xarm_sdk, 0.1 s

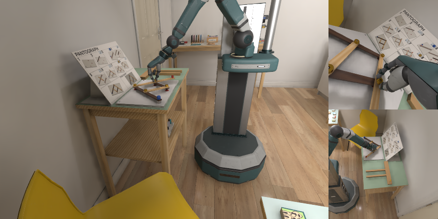R 295 -503 854, 2 -6 -100, 40 -91 6, 0, tips 4 37 124, 27 55 125, 6 44 70. Base. Camera 1284 -164 1174, -85 -25 -46, -25 97 -7
arm.set_servo_cartesian([295.0, -503.3, 854.0, 176.5, 0.1, 23.6])
arm.set_gripper_position(0)
arm.move_thumb(4.3, 37.2, 124.1)
arm.move_index(26.7, 54.7, 124.9)
arm.move_middle(6.4, 43.9, 70.0)
base.move(0.0, 0.0, 0.0)

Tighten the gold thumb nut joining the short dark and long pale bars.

arm.set_servo_cartesian([295.1, -503.4, 854.0, 176.5, 0.1, 23.6])
arm.move_thumb(12.0, 42.6, 123.3)
arm.move_index(23.4, 48.3, 123.8)
arm.move_middle(6.4, 43.8, 69.6)
